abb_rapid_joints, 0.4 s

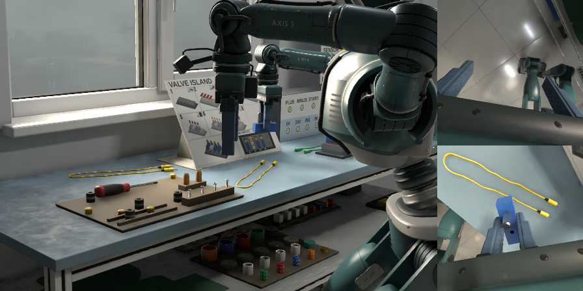R joints 84 100 -73 127 -82 97 5, 289 -417 152, 1 1 -100, 39 -92 0, 21. L joints -5 115 21 114 119 -92 30, 348 370 258, 0 0 -100, 0 -100 0, 110. Torso joints 301. Base. Camera 287 1441 475, 7 -98 -21, -100 -8 1
T_ROB_R: MoveAbsJ [84.2,100.1,-73.4,127.0,-82.4,97.5,4.6], vmax, fine, tool0;
T_ROB_R: g_MoveTo 21.1;
T_ROB_L: MoveAbsJ [-4.8,115.4,20.5,113.9,119.2,-92.5,30.4], vmax, fine, tool0;
T_ROB_L: g_MoveTo 110.0;
Set_torso [301.1];
Set_base [0.0,0.0,0.0];

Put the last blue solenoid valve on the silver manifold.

T_ROB_R: MoveAbsJ [84.9,120.9,-76.4,122.6,-82.5,96.3,-5.3], vmax, fine, tool0;
T_ROB_R: g_MoveTo 0.3;
